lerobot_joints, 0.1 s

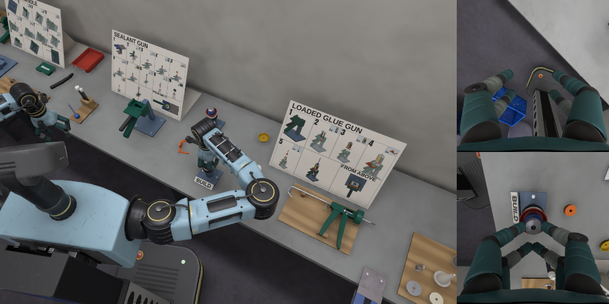R joints 76 72 -82 121 83 -87 67, 403 -282 122, 0 -1 -100, 95 -32 0, 19, tips 18 -16 130, 19 18 131, -19 6 127, -19 -7 127. L joints 122 74 -121 114 -82 87 -32, 421 327 191, 0 0 -100, 34 -94 0, 59, tips 19 37 131, 19 -38 131, -19 -37 131, -19 37 131. Torso joints 655. Base. Camera -160 -485 1180, 50 12 -86, 15 -99 -5
{"right_j1.pos": 75.9, "right_j2.pos": 72.4, "right_j3.pos": -82.2, "right_j4.pos": 120.9, "right_j5.pos": 83.1, "right_j6.pos": -87.5, "right_j7.pos": 66.7, "right_grip.pos": 17, "right_thumb_x.pos": 18.4, "right_thumb_y.pos": -16.3, "right_thumb_z.pos": 130.4, "right_index_x.pos": 18.6, "right_index_y.pos": 18.5, "right_index_z.pos": 130.8, "right_middle_x.pos": -18.6, "right_middle_y.pos": 5.7, "right_middle_z.pos": 127.1, "right_ring_x.pos": -18.6, "right_ring_y.pos": -7.2, "right_ring_z.pos": 127.4, "left_j1.pos": 122.4, "left_j2.pos": 73.7, "left_j3.pos": -120.9, "left_j4.pos": 114.1, "left_j5.pos": -81.6, "left_j6.pos": 86.9, "left_j7.pos": -32.3, "left_grip.pos": 52, "left_thumb_x.pos": 18.5, "left_thumb_y.pos": 37.2, "left_thumb_z.pos": 130.8, "left_index_x.pos": 18.6, "left_index_y.pos": -37.6, "left_index_z.pos": 130.9, "left_middle_x.pos": -18.6, "left_middle_y.pos": -36.9, "left_middle_z.pos": 130.8, "left_ring_x.pos": -18.6, "left_ring_y.pos": 37.0, "left_ring_z.pos": 130.8, "t1.pos": 655.1, "forward.pos": 0.0, "left.pos": 0.0, "turn_left.pos": 0.0}

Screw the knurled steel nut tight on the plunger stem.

{"right_j1.pos": 75.8, "right_j2.pos": 73.2, "right_j3.pos": -82.1, "right_j4.pos": 123.0, "right_j5.pos": 83.5, "right_j6.pos": -87.3, "right_j7.pos": 105.1, "right_grip.pos": 3, "right_thumb_x.pos": 18.5, "right_thumb_y.pos": -6.2, "right_thumb_z.pos": 126.7, "right_index_x.pos": 18.6, "right_index_y.pos": 2.6, "right_index_z.pos": 125.2, "right_middle_x.pos": -18.6, "right_middle_y.pos": 2.2, "right_middle_z.pos": 125.7, "right_ring_x.pos": -18.6, "right_ring_y.pos": -3.6, "right_ring_z.pos": 125.9, "left_j1.pos": 122.5, "left_j2.pos": 73.7, "left_j3.pos": -120.8, "left_j4.pos": 114.1, "left_j5.pos": -81.6, "left_j6.pos": 87.0, "left_j7.pos": -32.3, "left_grip.pos": 52, "left_thumb_x.pos": 18.5, "left_thumb_y.pos": 37.0, "left_thumb_z.pos": 130.8, "left_index_x.pos": 18.6, "left_index_y.pos": -37.5, "left_index_z.pos": 130.9, "left_middle_x.pos": -18.6, "left_middle_y.pos": -37.1, "left_middle_z.pos": 130.8, "left_ring_x.pos": -18.6, "left_ring_y.pos": 37.2, "left_ring_z.pos": 130.8, "t1.pos": 654.9, "forward.pos": 0.1, "left.pos": 0.0, "turn_left.pos": 0.0}
